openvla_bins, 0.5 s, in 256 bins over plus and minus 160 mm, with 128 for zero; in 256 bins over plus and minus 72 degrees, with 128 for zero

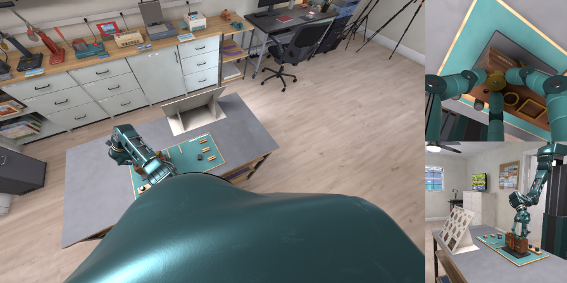R -423 106 766, 0 49 87, 88 -42 23, 27, tips 0 -22 152, 19 11 152, -19 11 152. Base. Camera 858, 0 -50 -87

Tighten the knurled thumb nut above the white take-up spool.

128 129 129 128 88 58 36 128 131 128 126 127 128 130 127 128 128 128 128
